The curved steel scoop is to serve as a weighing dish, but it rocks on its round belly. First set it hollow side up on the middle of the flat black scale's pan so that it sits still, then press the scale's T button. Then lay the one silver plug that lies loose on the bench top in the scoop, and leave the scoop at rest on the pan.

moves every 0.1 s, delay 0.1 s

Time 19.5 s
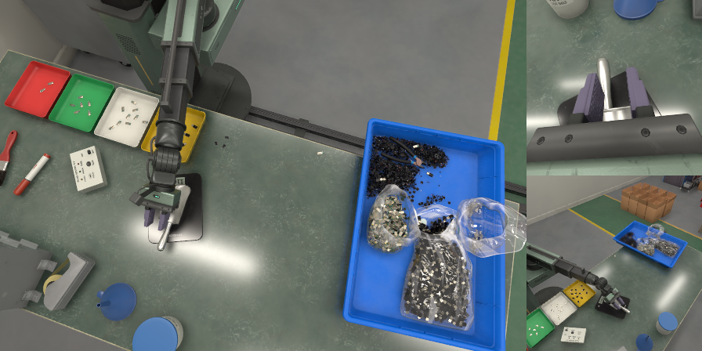C573 R420729281477548415404500527023e433706344

R491500547500504500500
R491501548501504500500
R492506544504504498500
R492514537509503497500
R494518526512502496500
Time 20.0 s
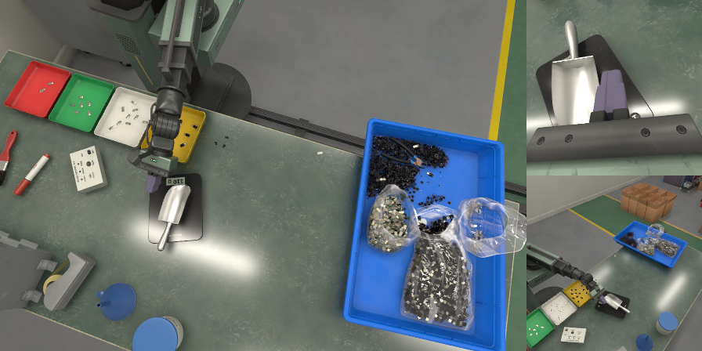C573 R415731306471551419406500533000e431706369

R497518514512501495500
R498516506510501496500
R499511502507500497500
R500506501504500498500
hold
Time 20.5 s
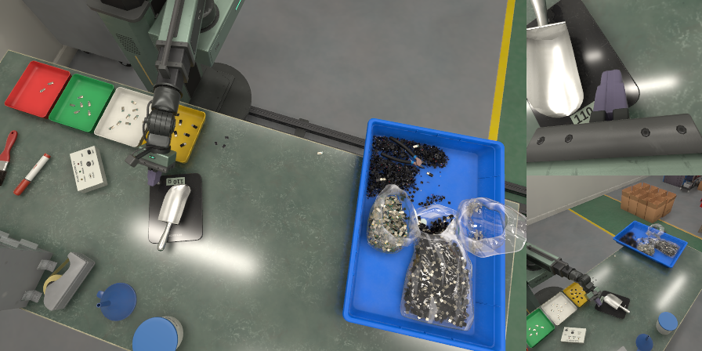C573 R413739312474566429406500535000e428707372

R500500500501500500500
hold
hold
R500503500
R500509500e500509500
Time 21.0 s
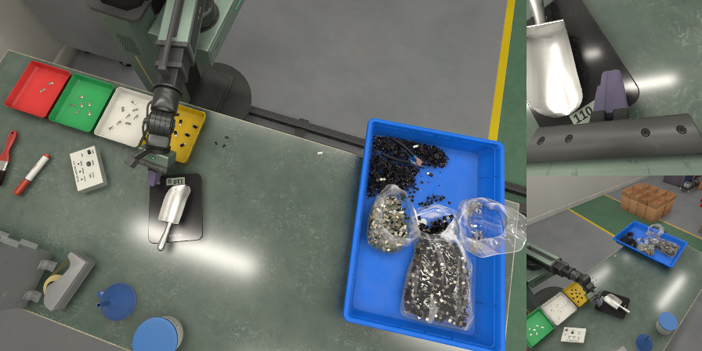C573 R413739312474567430406500535000e428706371

R500514500e500514500
R500514500e500514500
R500509500e500509500
hold
hold
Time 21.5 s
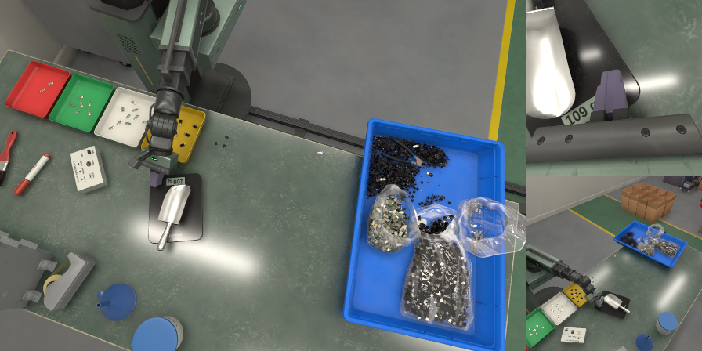C573 R413744313474566430406500535000e428712372

hold
R502500498499500500500
R506496499496499501510
R516490501493498503506
R527486505491497504508
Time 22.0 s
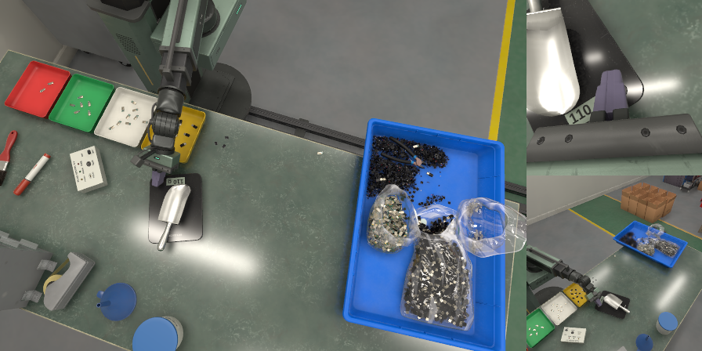C573 R415743313474562426406500534000e429712373

R538486508491496503500
R546489510493495502510
R549493510496494501500
R549496509497494501503
R550497509499494500500
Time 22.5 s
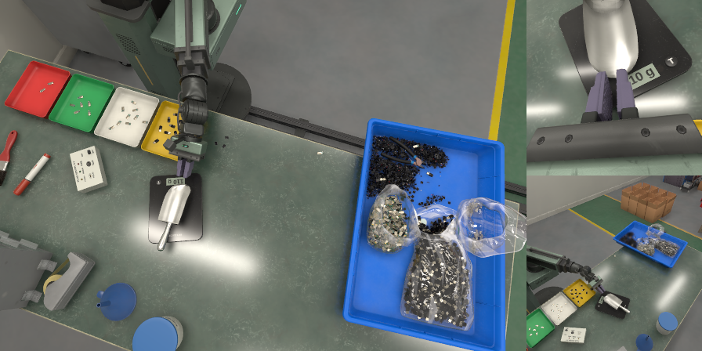C573 R439737318478551417403500525013e445712383

R550499509500494500504
R550500509500494500500
R550501509500494500504
R550501509500493500500
R551501509500493499503
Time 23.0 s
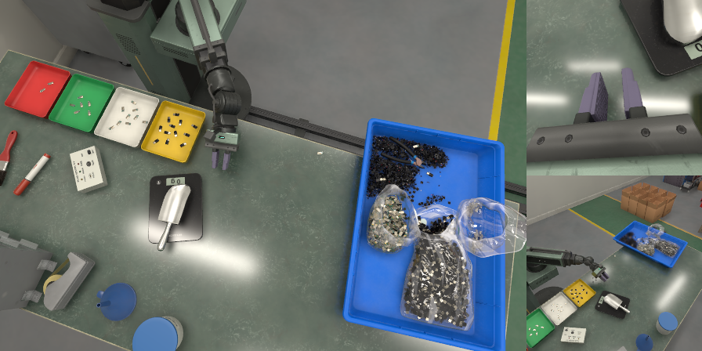C573 R466736324487551415401499515021e463712389

R551501509500494499500
R550501509500494500504
R550501509500494500500
R551501509500493500503
R551501509500493500500
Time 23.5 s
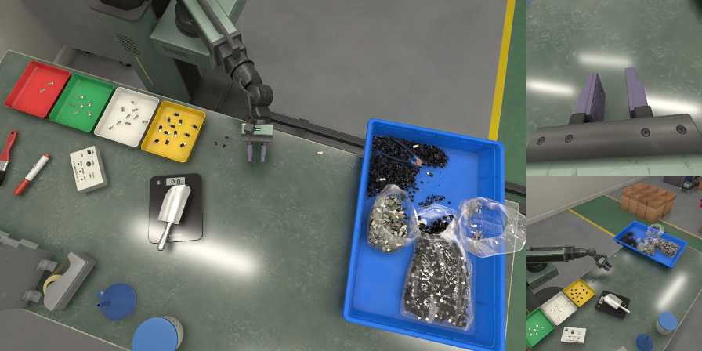C573 R495736330497550414400500503031e481712393

R550501510500494499504
R551502510500494499500
R550503509501494500504
R550504508503494500500
R550505508504494500500
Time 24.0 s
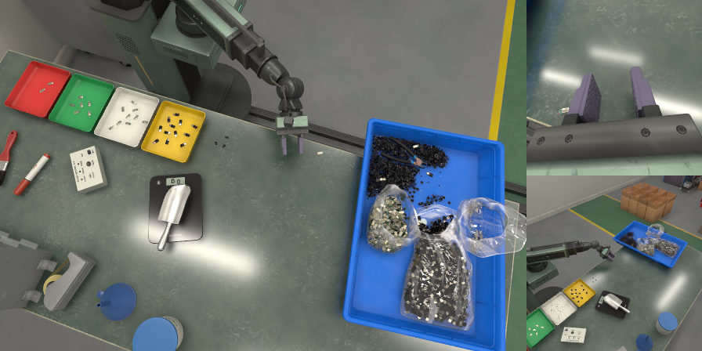C573 R522737337507551414400500492039e500712397

R545509507506494500500
R538512506508495501503
R526511504508497501500
R515508502506498500500
R505505500
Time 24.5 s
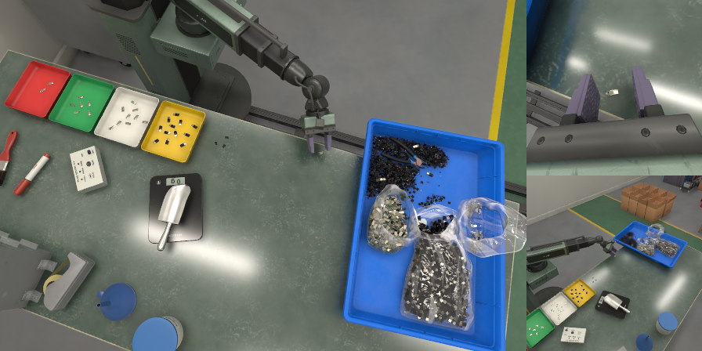C573 R542742341512561422401500484042e517712395

R501502500501499500500
hold
hold
R501502498502500500497
R502505497505500501493
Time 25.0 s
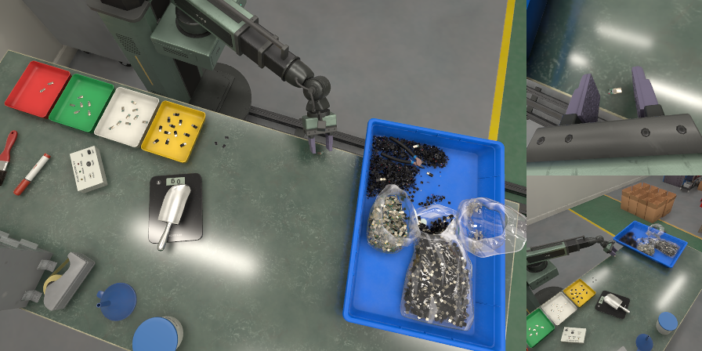C573 R543743341513563423401500483042e518712395

R503509496507500501500
R503511496509500501492
R502510497509500501500
R501508499507500501500
R500506500505500501500
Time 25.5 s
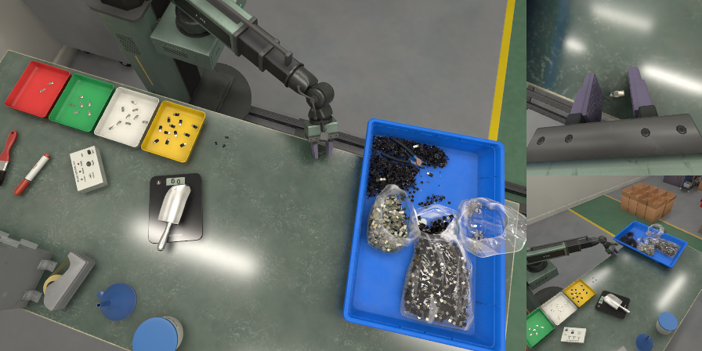C573 R545747339512573433401500483034e520712389

R500504500503500501500
hold
hold
R500500500500500500466
hold
hold
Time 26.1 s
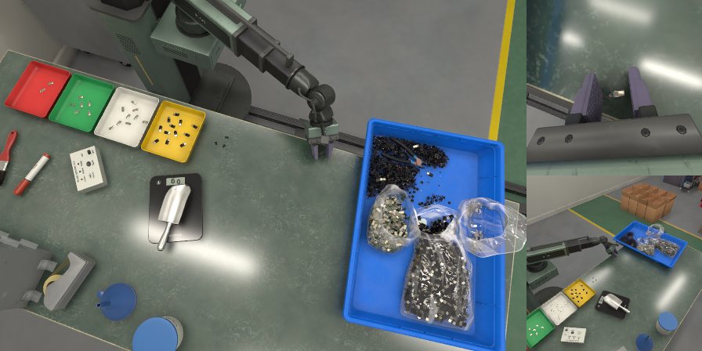C573 R545749339511576435401500483034e521712387

hold
hold
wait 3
R500498500
R500491500e500491499
R500484500e500484499
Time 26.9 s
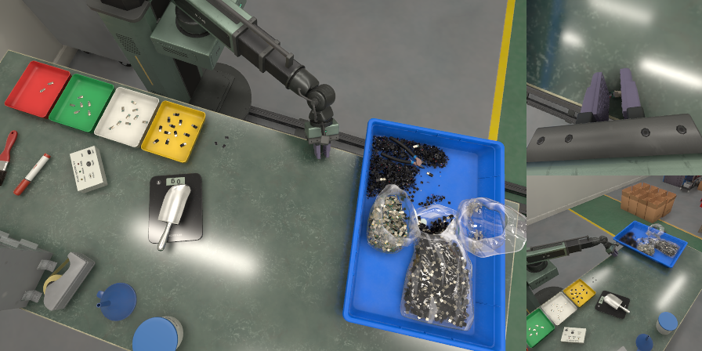C573 R545748339511576435401500483017e521712387

R500481500e500481499
R500485500e500484499
R500492500e500492500
hold
hold
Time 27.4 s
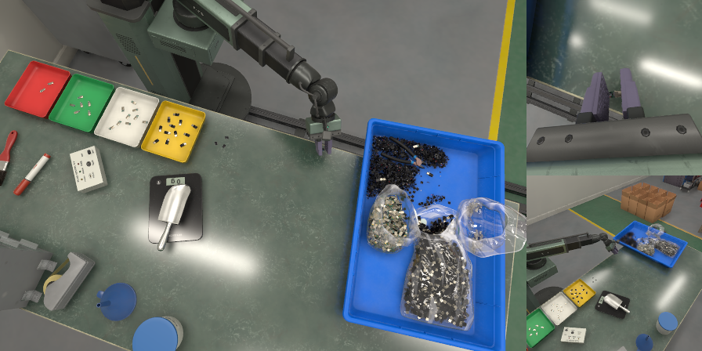C573 R545741339511576436401500483017e521704387

R498498499498500499500
R496494499495501499500
R491488498490501499500
R485484496487501498500
R472481492485502498500
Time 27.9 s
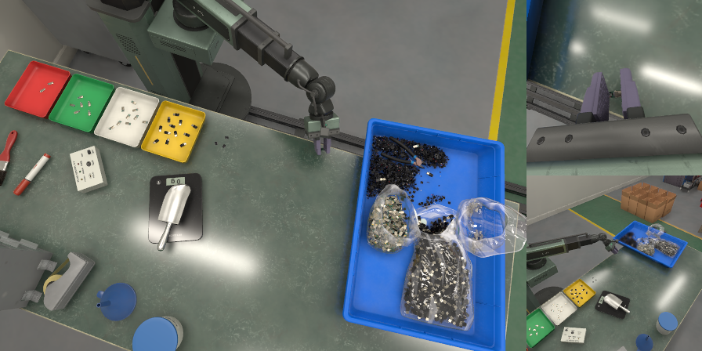C573 R543738338511570429401500484017e519704390

R461480488485504499500
R454484485489505499500
R451490483493505499500
R449494482496505500500
R449497482498505501500
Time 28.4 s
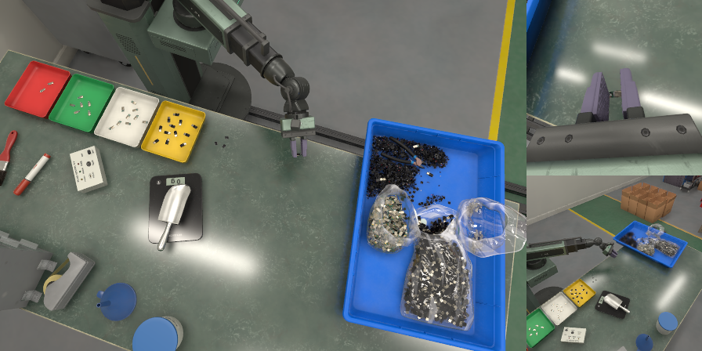C573 R521730330508553415400501491017e501704391

R450499482499505500500
R450500482500505500500
R449500482500505501500
R449500482500505500500
R449500482500505500500
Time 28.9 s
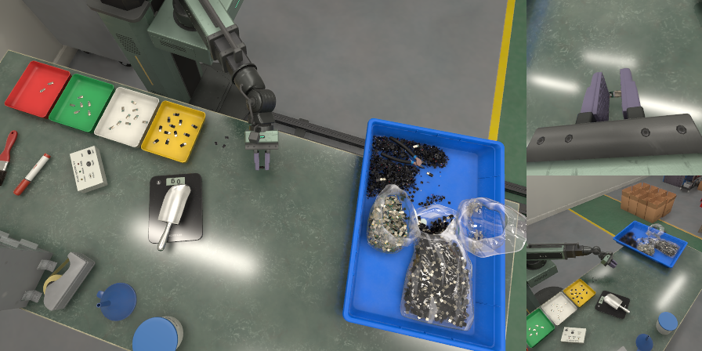C573 R493729320501551414400500499017e481704384

R449500481500505501500
R449500481500505501500
R449500482500505500500
R449500482500506500500
R449500481500506500500
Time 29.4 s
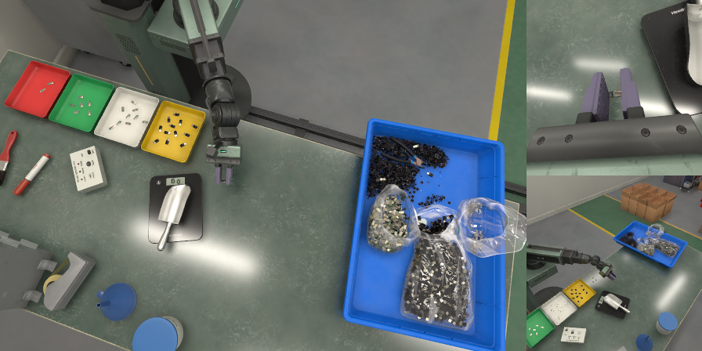C573 R465729309493551414400500508017e462704375

R450501481501505500500
R450502482501505500500
R453502483502505500500
R459503485502504500500
R470504488503503500500
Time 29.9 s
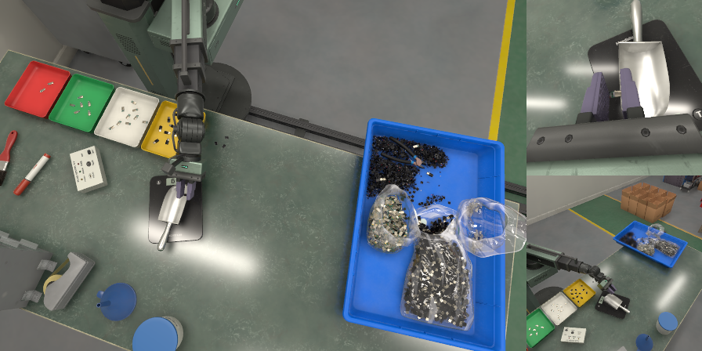C573 R438730298485553416402500517017e443704364

R481504492503502500500
R491503496
R497501499
hold
hold
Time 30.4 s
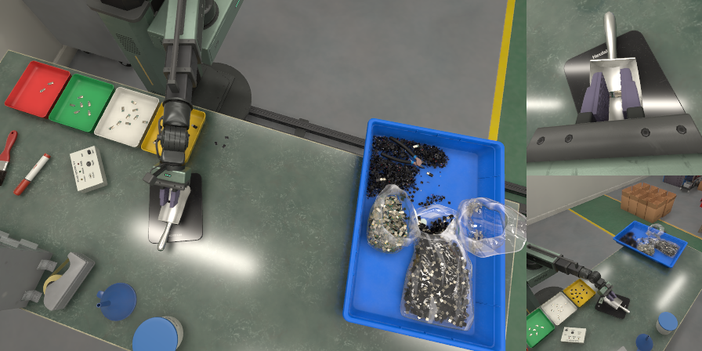C573 R429731294483556419402500520017e437704359

R500503500502500499500
R500506500504500499500
R500510499507500498500
R500514499510500497500
R500515499511500497500
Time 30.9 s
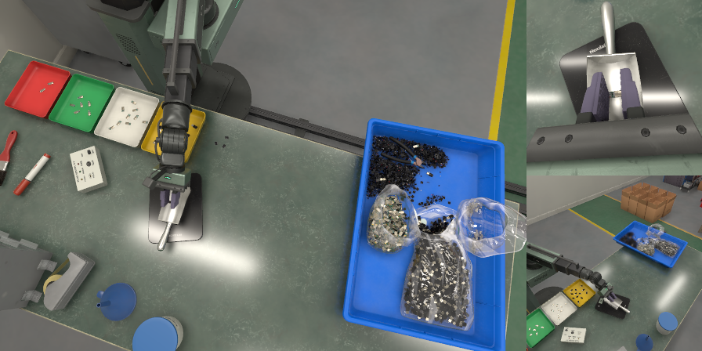C573 R428734294484563424402500521017e436704357

R500513499510500498500
R500510499508500498500
R500507499506500499500
R500505500504500499500
R500503500503500499500
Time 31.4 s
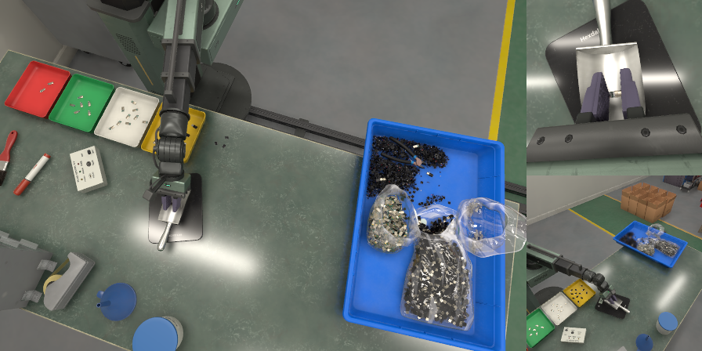C573 R428740293486574434402500521017e435704351

hold
hold
R500500500
hold
R500500500500500500510
R500500500500500500505
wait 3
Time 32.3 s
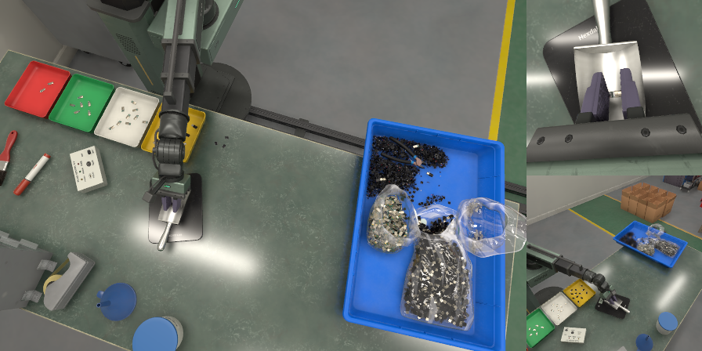C573 R428741293487575436402500521022e435704350

hold
hold
R500497500498500501500
R501494501495500501500
R501489502491500502500
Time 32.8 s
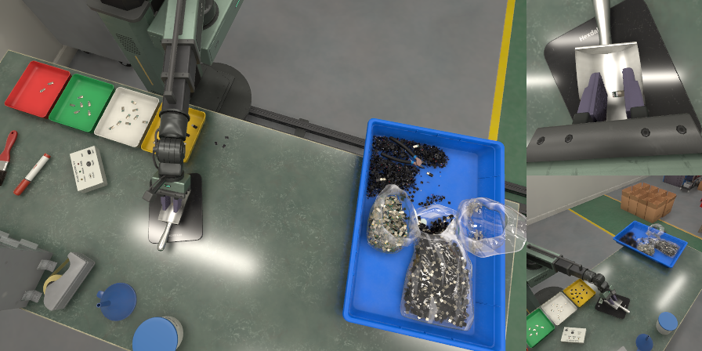C573 R428740293486574434402500521022e435704350

R501485504488500503500
R502481507486500503500
R503478511484500504513
R507479523485500504500
R511482534488500503529
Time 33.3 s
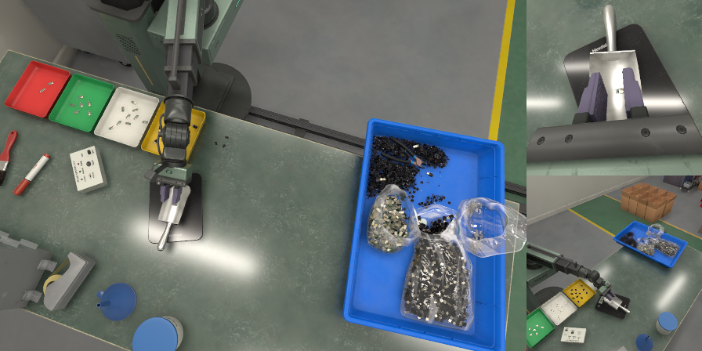C573 R430730298483554418402500521022e437704361

R512489539493500502500
R511497537498500500522
R509500527
R506500517
R502501508
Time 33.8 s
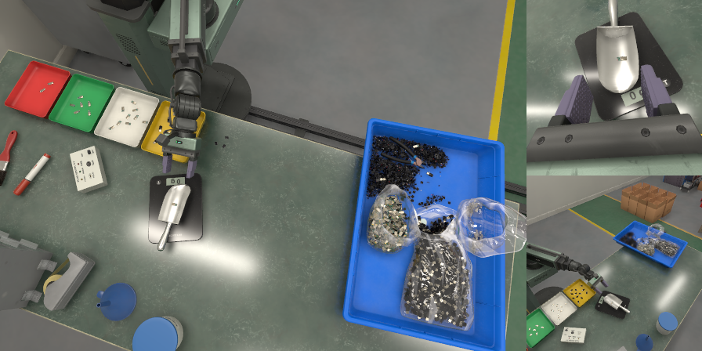C573 R435727316482547413402500520060e442704383

hold
R500500500
hold
hold
hold
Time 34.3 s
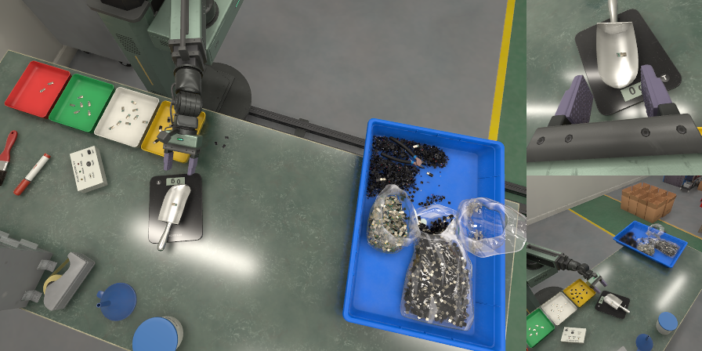C573 R435727318482547413402500520060e442704385

hold
hold
hold
hold
hold
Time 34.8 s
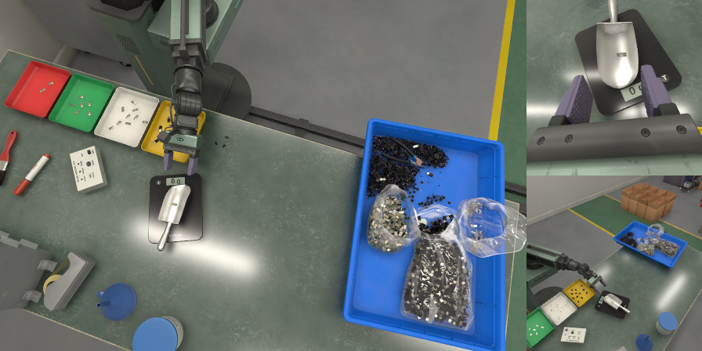C573 R435727318482547413402500520060e442704385

done
